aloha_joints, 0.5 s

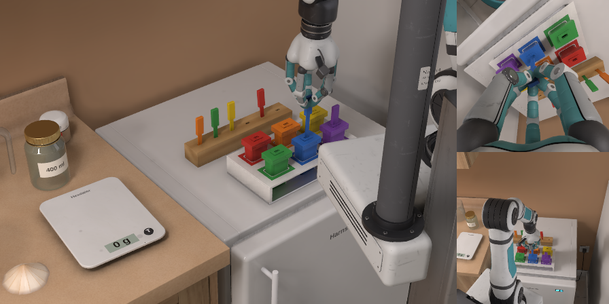R joints -17 10 130 2 38 -10, 441 121 190, 2 3 -100, 91 42 3, 5, tips 0 -9 146, 15 -5 146, 6 9 146, -6 9 146, -13 -4 147. Torso joints 769. Base. Camera -811 638 1001, 79 -22 -57, -27 -96 -1
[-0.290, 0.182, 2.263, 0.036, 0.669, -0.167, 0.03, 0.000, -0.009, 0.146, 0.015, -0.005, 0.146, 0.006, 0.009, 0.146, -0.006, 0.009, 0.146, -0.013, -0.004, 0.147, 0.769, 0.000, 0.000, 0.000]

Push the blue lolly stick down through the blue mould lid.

[-0.292, 0.224, 2.269, 0.037, 0.619, -0.167, 0.00, 0.000, 0.005, 0.137, -0.005, 0.002, 0.134, -0.004, -0.009, 0.133, 0.005, -0.008, 0.133, 0.009, 0.002, 0.133, 0.769, 0.000, 0.000, 0.000]
